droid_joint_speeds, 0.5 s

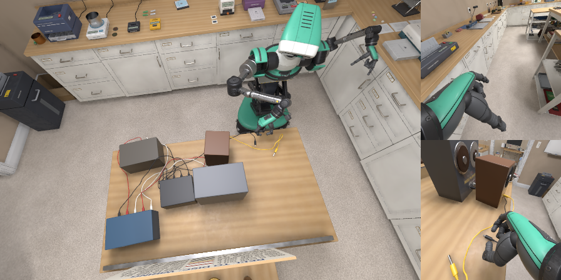R joints 120 44 -84 95 55 -115 139, 640 -273 96, 45 0 -89, -4 -100 -2, 14, tips 17 27 106, 17 67 108, 6 44 74, -10 40 66, -22 39 60. L joints 138 142 -62 133 111 -94 38, 259 448 139, 27 -41 -87, -83 -55 0, 72, tips 15 12 123, 15 -106 123, 6 -43 75, -10 -40 67, -21 -39 60. Torso joints 105. Base. Camera 1107 -587 1110, -43 0 -90, 10 99 -5

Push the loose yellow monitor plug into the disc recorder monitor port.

[0.04, -0.82, -0.44, -0.90, 0.31, 0.04, 0.62, 0.85, 0.000, 0.000, 0.000, 0.000, 0.000, 0.000, 0.000, 0.000, 0.000, 0.000, 0.000, 0.000, 0.000, 0.000, 0.000, 0.00, 0.00, 0.00, 0.01, 0.00, 0.00, 0.00, 0.25, 0.000, 0.000, 0.000, 0.000, 0.000, 0.000, 0.000, 0.000, 0.000, 0.000, 0.000, 0.000, 0.000, 0.000, 0.000, 0.001, 0.000, 0.000, 0.000]
